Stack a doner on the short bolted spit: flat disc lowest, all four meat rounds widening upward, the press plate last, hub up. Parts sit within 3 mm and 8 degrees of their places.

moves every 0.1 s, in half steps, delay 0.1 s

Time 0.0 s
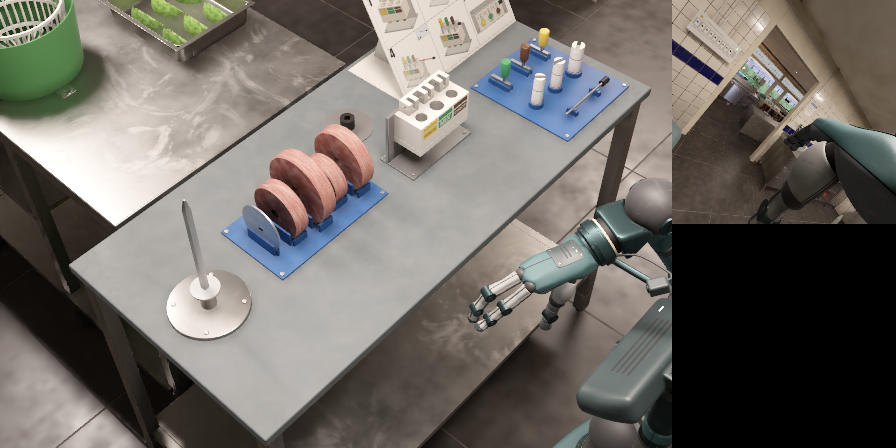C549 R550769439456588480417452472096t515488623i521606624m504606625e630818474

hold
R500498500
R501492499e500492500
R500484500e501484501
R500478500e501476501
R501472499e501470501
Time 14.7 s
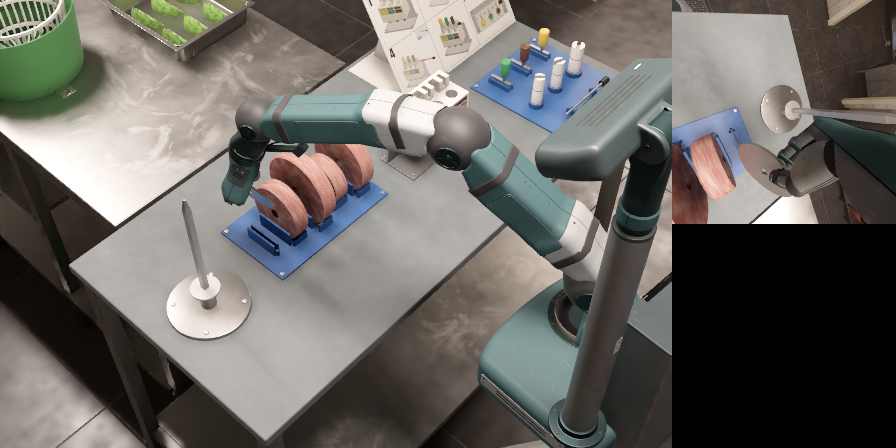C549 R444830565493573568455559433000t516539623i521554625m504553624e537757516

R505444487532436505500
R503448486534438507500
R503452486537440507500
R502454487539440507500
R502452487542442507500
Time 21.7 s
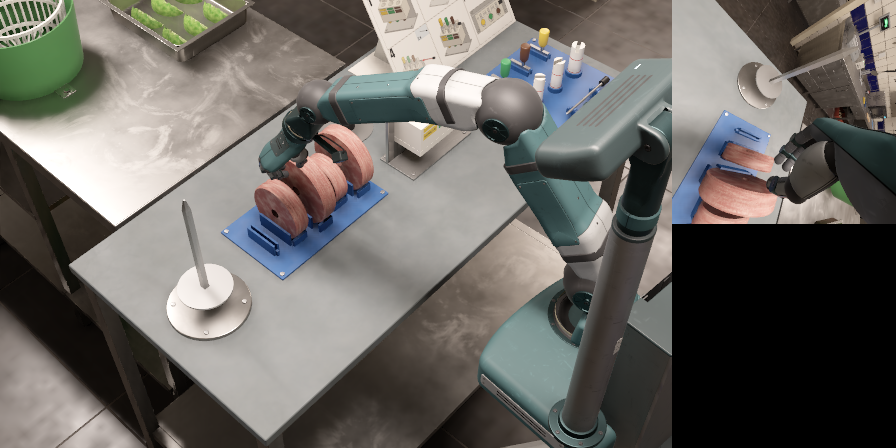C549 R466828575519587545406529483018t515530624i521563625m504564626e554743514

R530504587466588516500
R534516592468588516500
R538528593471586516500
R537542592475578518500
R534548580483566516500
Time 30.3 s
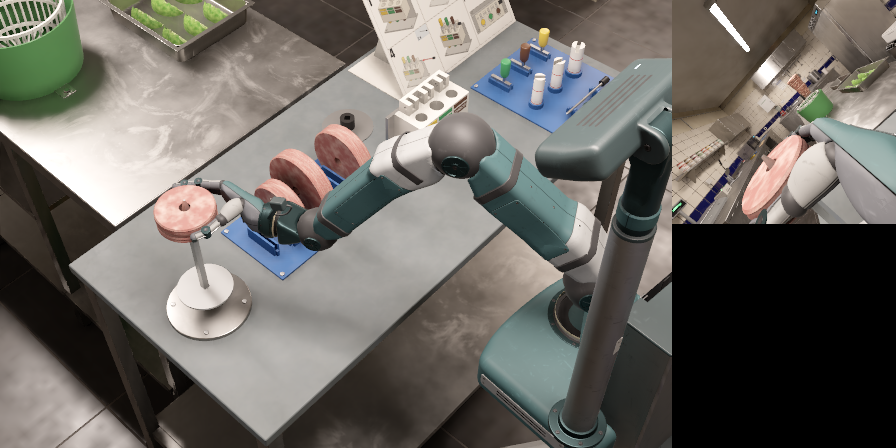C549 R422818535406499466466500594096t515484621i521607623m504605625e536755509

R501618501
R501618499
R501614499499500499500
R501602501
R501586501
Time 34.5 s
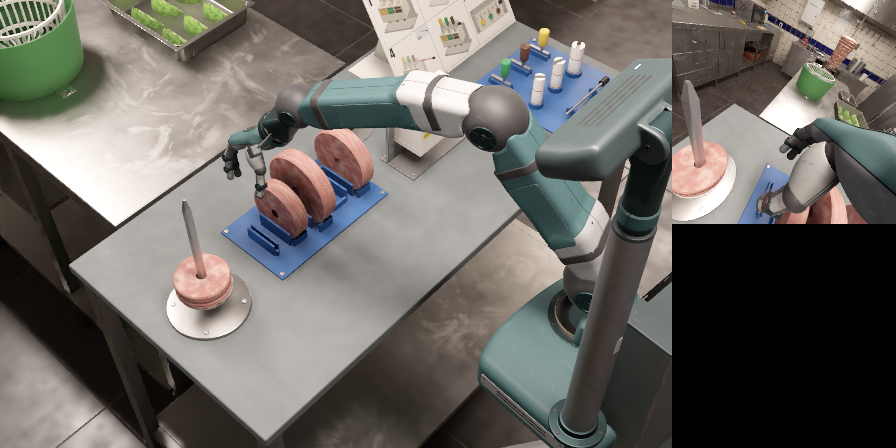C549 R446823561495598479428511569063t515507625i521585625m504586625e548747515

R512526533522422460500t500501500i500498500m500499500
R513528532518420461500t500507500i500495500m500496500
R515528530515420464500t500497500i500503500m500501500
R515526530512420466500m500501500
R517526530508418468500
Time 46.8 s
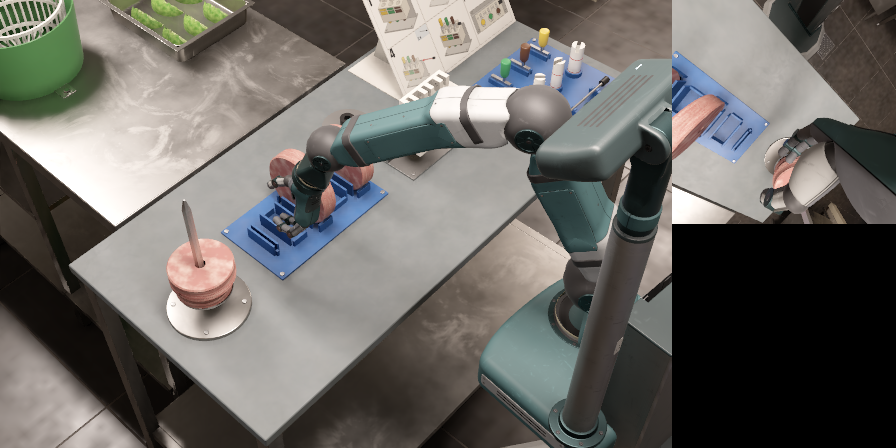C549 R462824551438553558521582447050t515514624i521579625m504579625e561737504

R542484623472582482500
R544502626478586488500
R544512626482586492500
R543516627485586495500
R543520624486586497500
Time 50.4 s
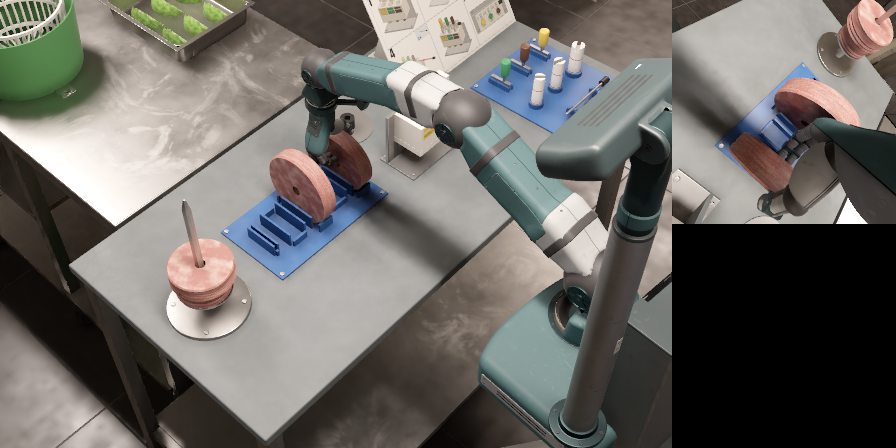C549 R487854612538580547441560446050t515508624i521573625m504573625e542774544

Rt500501500i500495500m500496500
Ri501500500m500495500
Rt501513500i500494499m500498500
Rt501524498i499488497m500496498
Rt502533495i499483495m500492497
R503500503t502529495i499483494m500491496
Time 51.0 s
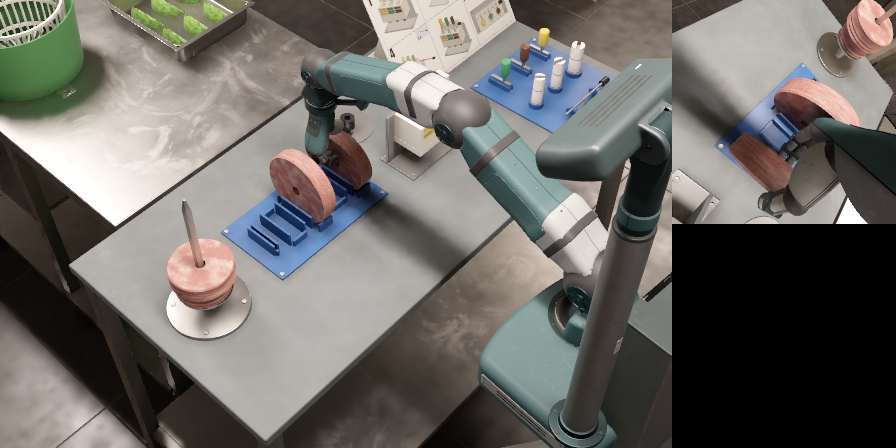C549 R487854612538580547441560446044t515510624i521569626m504570626e542774544

R508496509500502500500i499482494m501490496
R515488516500504500500t502526496m501489496
R515480516t501524496m501487496
R512472513t501521497i500478494
R505464506501500501500
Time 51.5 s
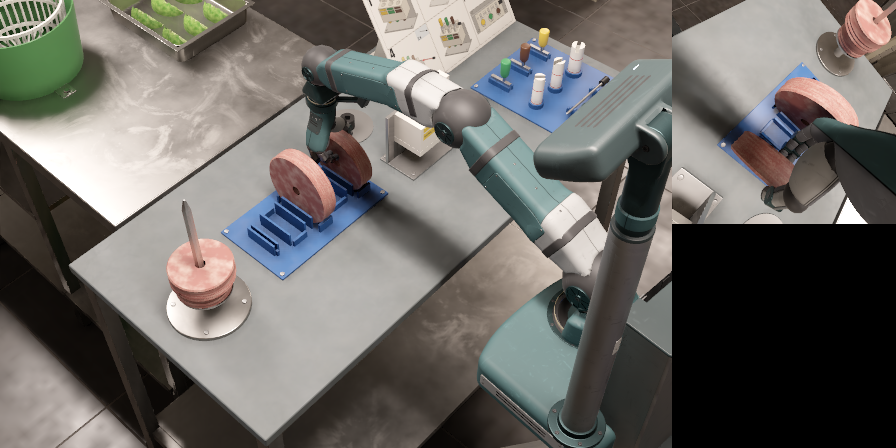C549 R488853613539580546441560446042t516517624i521573626m504575626e542774545

R501462499
R499466496501498501500
R497470497
R497466497501498501500
R500456500500496500500
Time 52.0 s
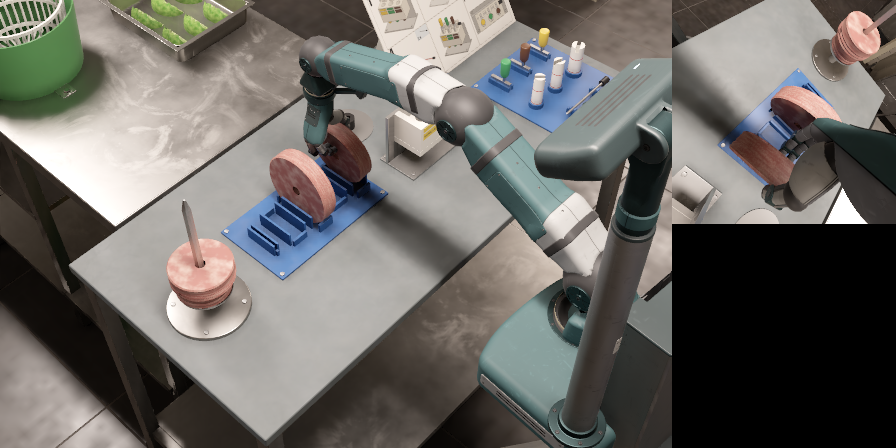C549 R487846612538580547442560446039t516519624i522572626m505573626e543772543

R506430503500486500500t501520495i498476492m500485495
R504406499501474499500t501522494i498479493m500487497
R500388489504458499500m500488497
R496392479506444500500t501525493m500490497
R492414471508434500500
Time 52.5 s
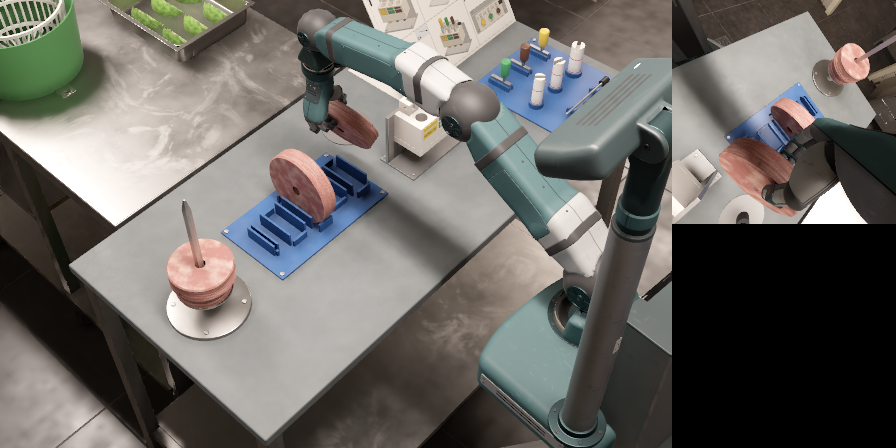C549 R486827611529579554453561436030t516519624i520564625m504564624e545766540

R488436464508430500500
R487446463510428499500
R487446463511428500500
R487446463514428500500
R486448461516430502500
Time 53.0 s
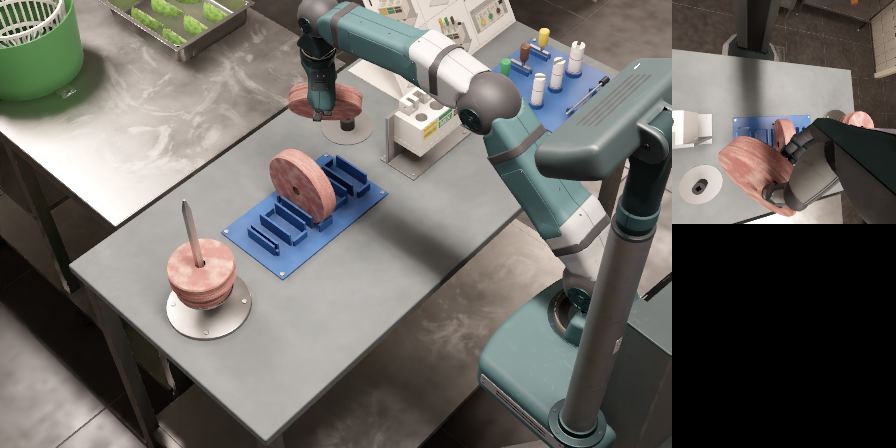C549 R481810603489574567499567426030t516519624i520564625m504564625e550753530

R477452450520432506500
R468458437526436514500
R457470417536446527500
R448484401540454539500
R441492391541462547500
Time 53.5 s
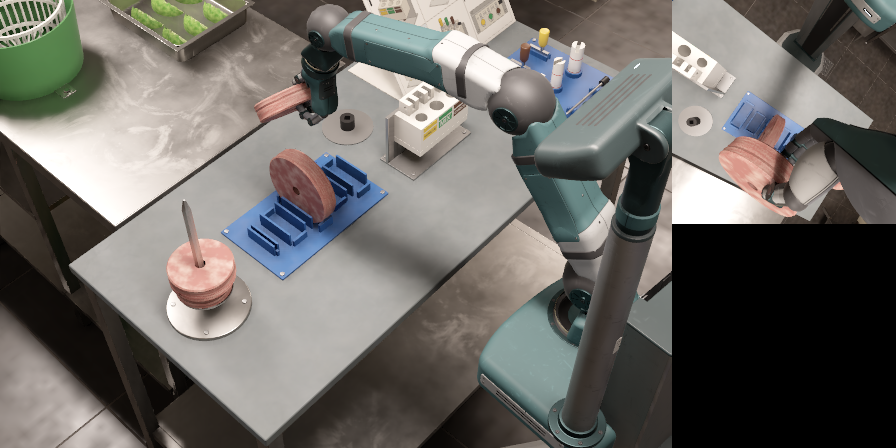C549 R471799588444555561529583452030t516519624i520564625m504564625e561740515

R438498388537468551500t499525494i500481494
R435500388534472553500
R434500389531472550500
R437500395524474543500
R438502399516478532500
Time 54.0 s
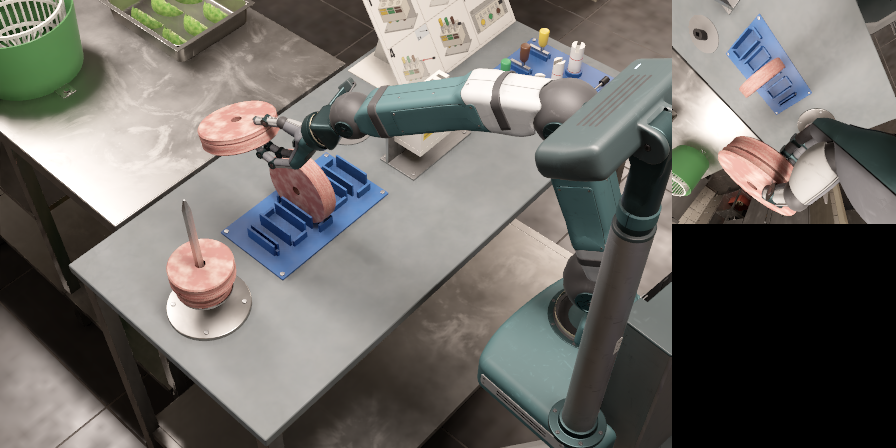C549 R454797560413505550498599487030t515519624i520564625m504564625e572732501

R441504405508480523500
R442504409505482517500
R443504411504482513500
R447504418504484513500
R466502447501490510500
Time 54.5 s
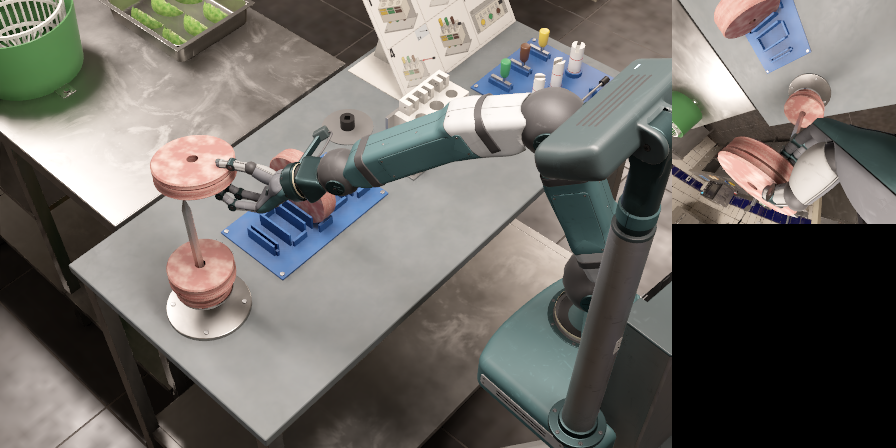C549 R438797536407484533481598493030t515518624i521564625m504564625e566734498

R487498477
hold
hold
R503514503
R505530506t500526493m500492497
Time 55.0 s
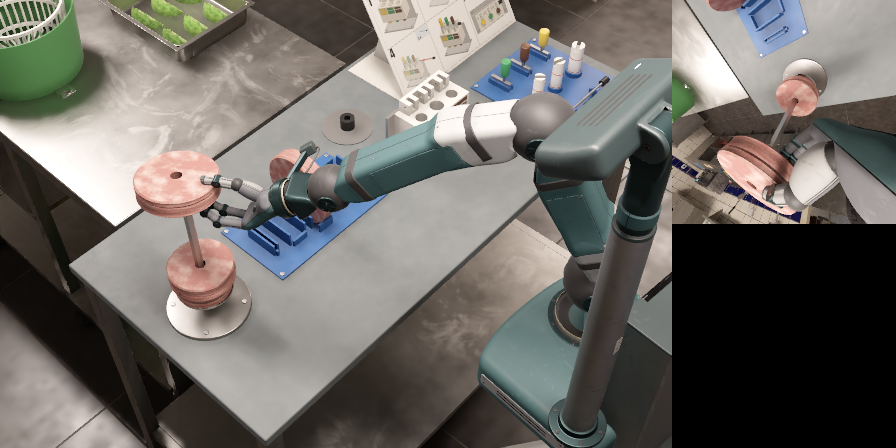C549 R434798529406481528478597492030t515518625i520563625m504564625e563735497

R505540506
R501538504501500504500
R501544501
R501548499
R501558499
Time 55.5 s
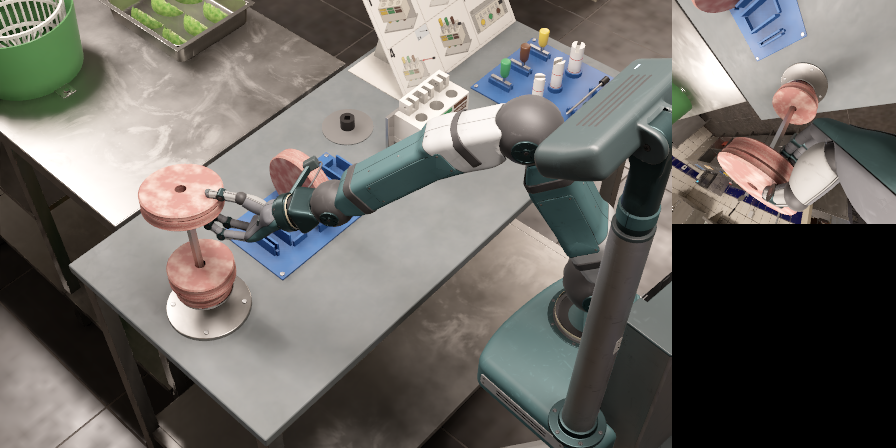C549 R434808530406480529478597493030t514519624i520563625m504564625e559737498

R500566497
R499578499
R500584500
R500578500
R500558500
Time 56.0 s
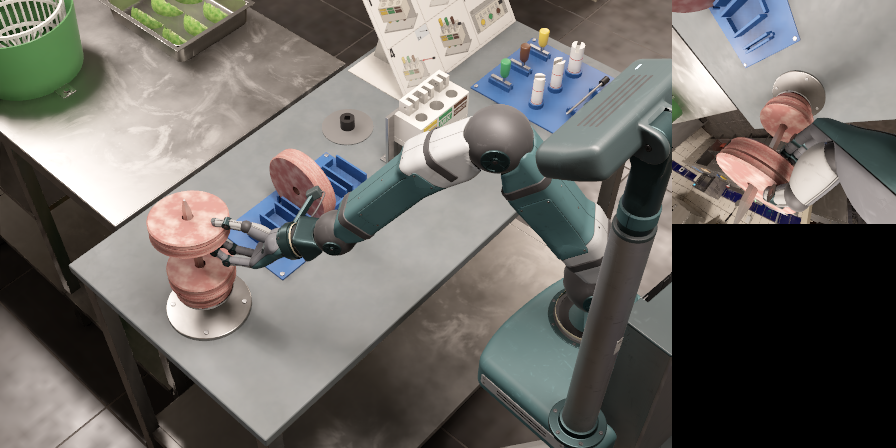C549 R434827529406480529477597493030t513519624i521563625m504564625e548744500

R500532500t503526493i500482493
hold
hold
R500496500
hold
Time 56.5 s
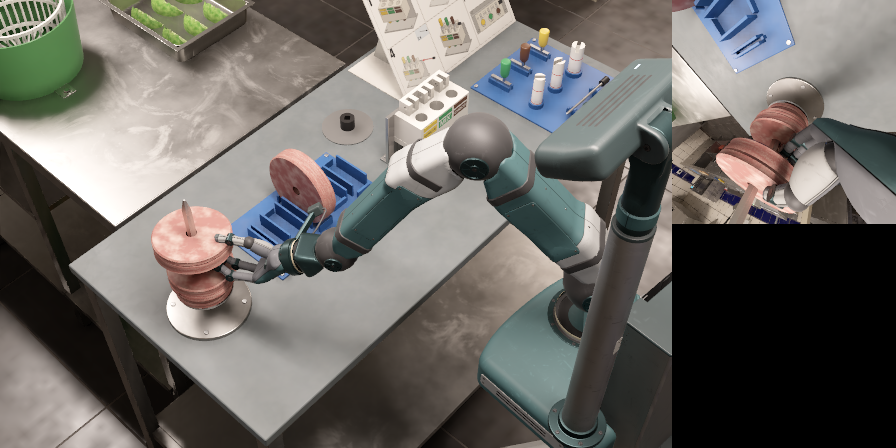C549 R434836529406480529478597493030t514519624i522563625m504564625e542748501

hold
hold
R500494500
hold
Rt503526493
hold
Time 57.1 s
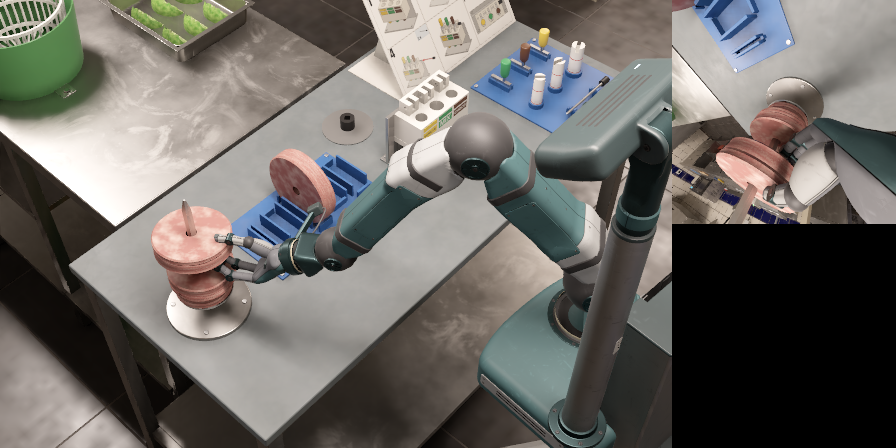C549 R434835529406481529478597493030t514519624i522563625m504564625e543747501

hold
R501498501500500500500t501514498i499491498m500495499
Rt499500500i500499500m500499500
Rt500498500i500502500m500502500
Rt500496500i500504500m500504500
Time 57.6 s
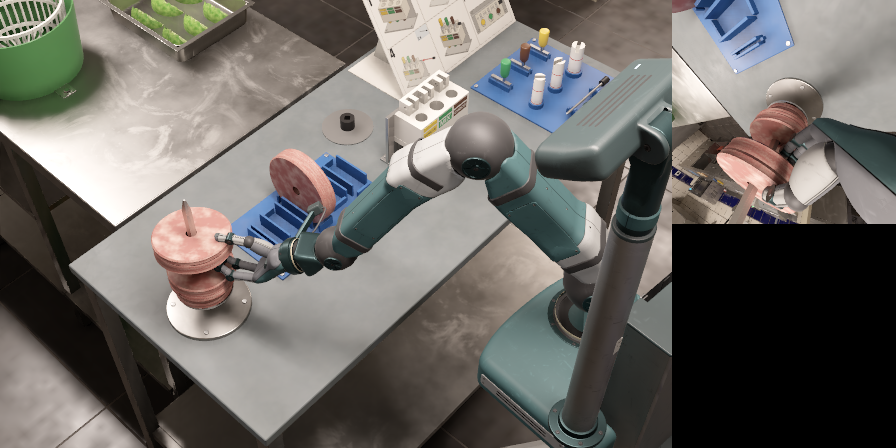C549 R434835529406481529478597493033t514517625i522565626m504565625e543747501

Rt501492500i500514500m500513500
Ri499515499m500512499
Rt501499500i499514499m500512500
Rt500503500i499508499m500506500
R507504499t500504500m501502500
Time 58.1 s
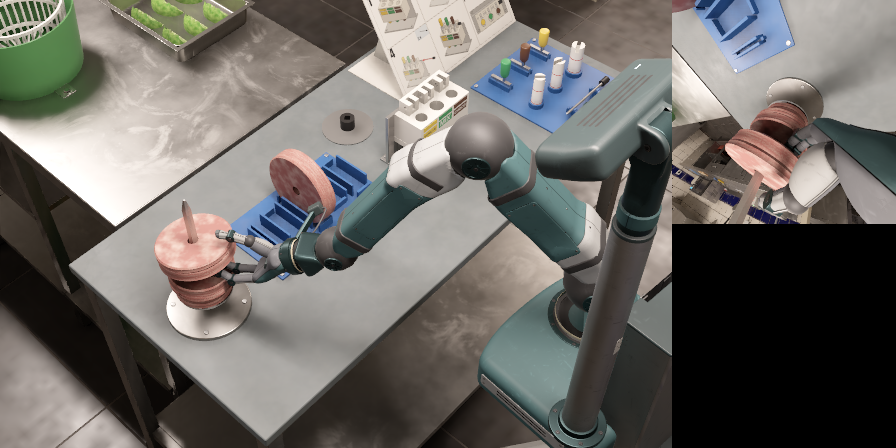C549 R434835529406481529478597493058t515511625i521584625m504584625e543747501

R520512495i499500500
R529520492i500497500m501496500
R529528492i500495501m500495500
R526530492i501495501m500495500
R523524492i500496500m500495499
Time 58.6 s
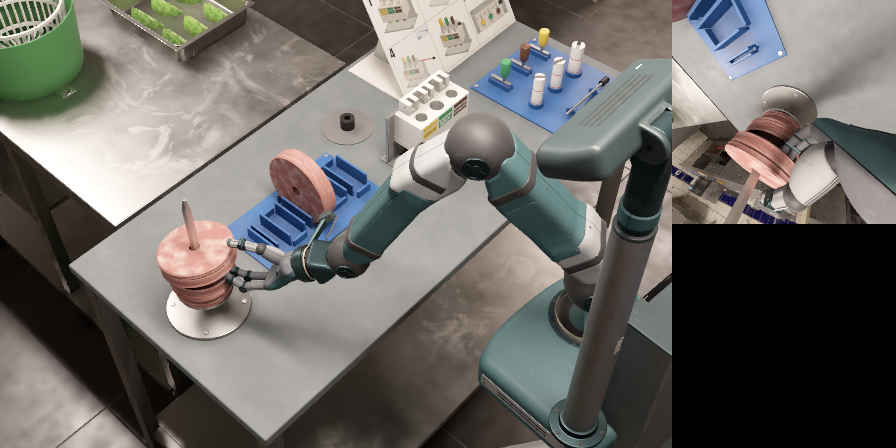C549 R440840528406481528478597493055t515514625i521583625m505584625e543748501

R527512491501500501500i500497500m500494499
R533508491i500498500m499495499
R537484493498500489500i500497500m499495500
R547454492490502469500i500499500m500498500
R549430511477512453500m500501501
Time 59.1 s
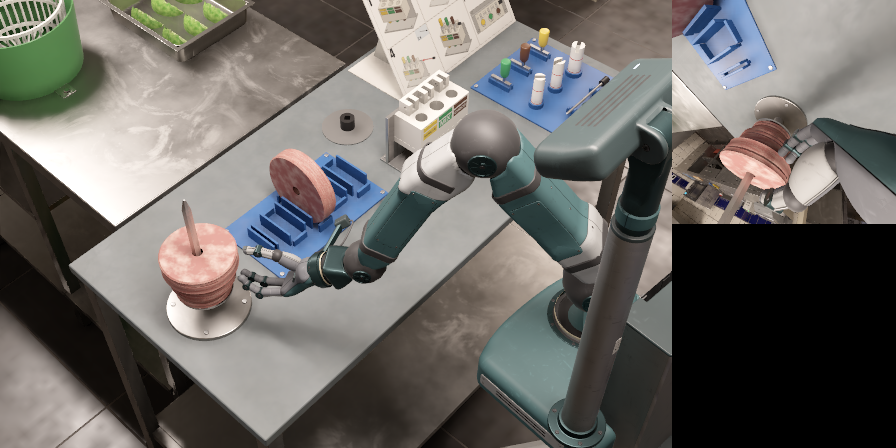C549 R448841525405486528483598491049t515514625i521579625m504577625e545746501

R538420544461530444500
R523420571451548442500
R514426585449560443500m500501500
R513434592452568449500
R511446597456576459500
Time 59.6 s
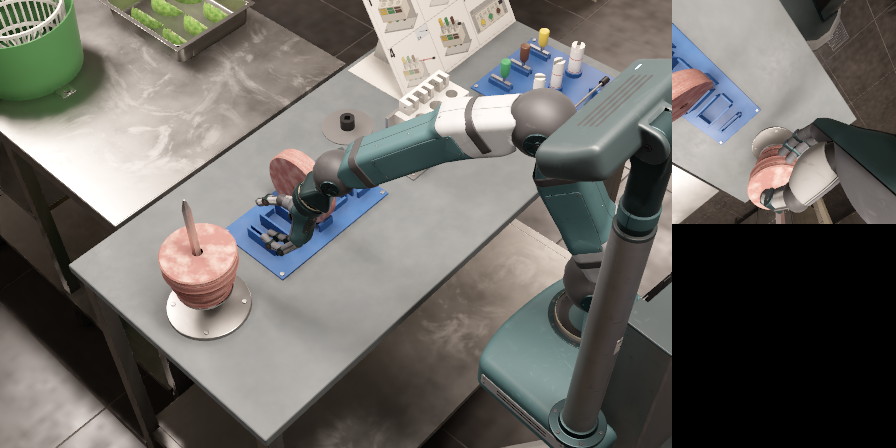C549 R457824540427544553518587453050t515514625i521579626m504579625e564735499

R510464601461584468500
R510482604467588476500
R510496604474592484500
R511504602479594489500
R511508602482594492500
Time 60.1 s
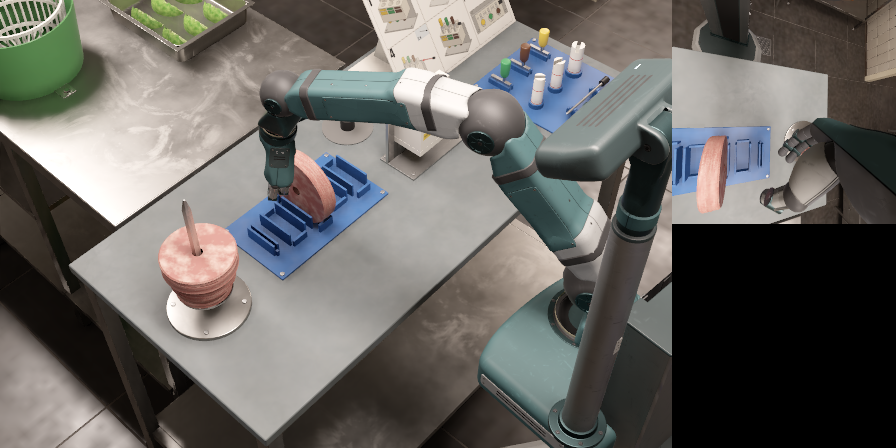C549 R462818566490574566486565425050t515514625i521579626m504579625e548746512

R512510604485594492500
R511524599487582493500
R513548592492560494500
R512548568496534498500
R507526534500514500500
